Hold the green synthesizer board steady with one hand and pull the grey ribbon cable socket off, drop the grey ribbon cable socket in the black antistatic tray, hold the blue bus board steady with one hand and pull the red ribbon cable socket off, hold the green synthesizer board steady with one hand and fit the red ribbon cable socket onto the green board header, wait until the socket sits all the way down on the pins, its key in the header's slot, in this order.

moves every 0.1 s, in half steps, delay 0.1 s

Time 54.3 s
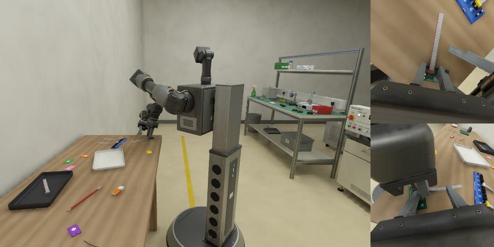C515 R427621614518547414416461461067e483557665 L432624612474595484446500584029e425518586

hold
L498492501
L500480500500500500504
R499514498 L509456500497500504500
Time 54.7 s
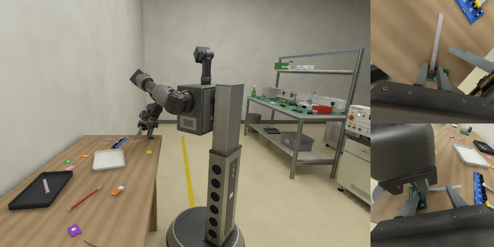C515 R427621614518547414416461461067e483557665 L432623612474595484446500584023e425517585

R499506498 L521440498495500507516
R502494499 L544430497490500515500
R500482500 L563430494486500521509e589446541
R499466503 L569436493484500522500e615442548
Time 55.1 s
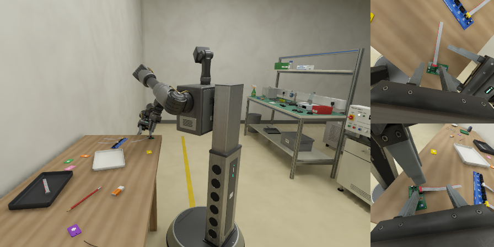C515 R427621613518548414416461461069e483556666 L438612611468592480446500584046e431509587

R499460507502500504500 L562444492486500521500e608450538
R500474504 L536466495e557482522
L512488498496500505500e503514510
R495500503502500499500 L497502499497500499503e478530505
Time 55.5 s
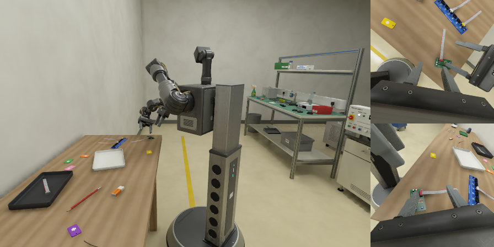C515 R427615614517549414417460461069e484551669 L449602610457586473447500585047e448501594

R487484527513500502500 L502498499498500501500
R481458558525500505500 L513490500497500504500
R476440578535500506500 L517488498498500505500e526488507
R476442578535500506500
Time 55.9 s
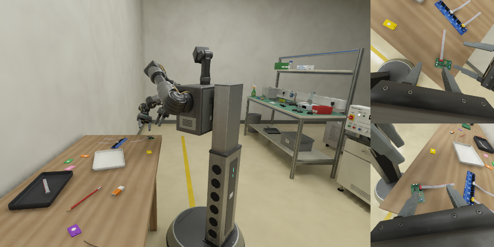C515 R424610622516558420418463457069e484545669 L449601610456585472447500585050e448503595

R476454567531500507500
R479470547522500504500 L497502499
R489484526
hold
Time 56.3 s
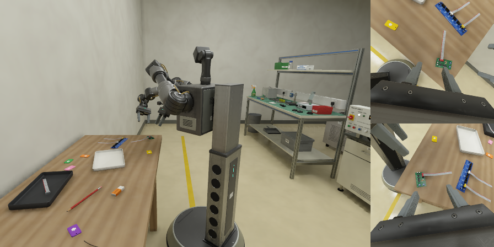C515 R419602633513573432419469450069e483532666 L450601610456585472446500584050e450502595

hold
hold
hold
hold
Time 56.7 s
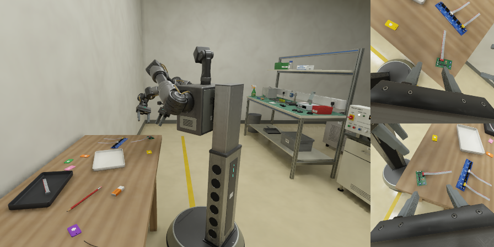C515 R420601634513573433419469450069e483531665 L450600610455585472446500584050e450502595

hold
L503500501
hold
L502500499
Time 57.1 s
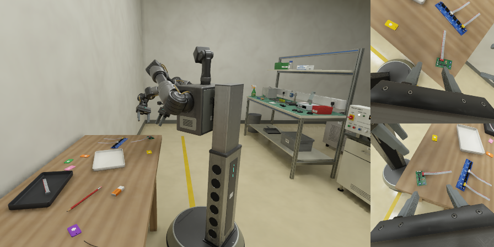C515 R420601634513573433419469450069e483531665 L450600610455585472446500584050e450502595

hold
hold
hold
hold
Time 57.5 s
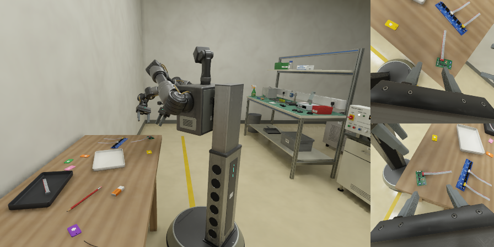C515 R420601634513573433419469450069e483531665 L450600610455585472446500584050e450502595

hold
hold
hold
hold
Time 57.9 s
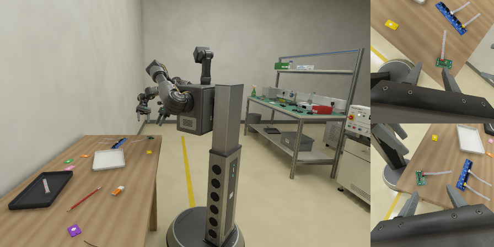C515 R420601634513573433419469450069e483531665 L450600610455585472446500584050e450502595

hold
hold
hold
hold
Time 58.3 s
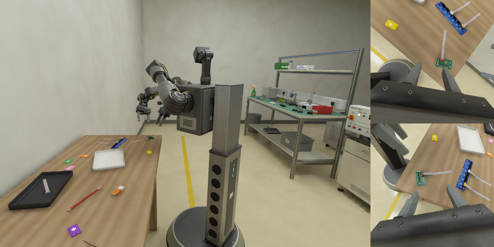C515 R420601634513573433419469450069e483531665 L450600610455585472446500584050e450502595

hold
hold
hold
hold
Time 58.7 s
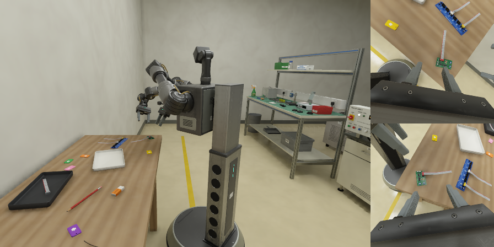C515 R420601634513573433419469450069e483531665 L450600610455585472446500584050e450502595

done
